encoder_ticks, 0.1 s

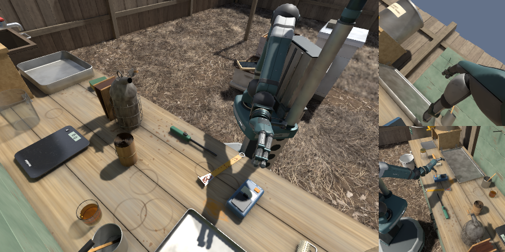R joints -64 0 130 -37 0, 298 511 1050, 34 69 -64, 28 57 77, 96, tips 15 -12 123, 21 106 124, 4 106 125. Torso joints 471. Camera 550 806 1495, -12 -71 -70, -99 12 5
1325,2044,3527,1631,2047,96,15,-12,123,21,106,124,4,106,125,471

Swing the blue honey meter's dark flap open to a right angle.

1295,2133,3535,1496,2046,96,15,-12,123,21,106,124,4,106,125,471
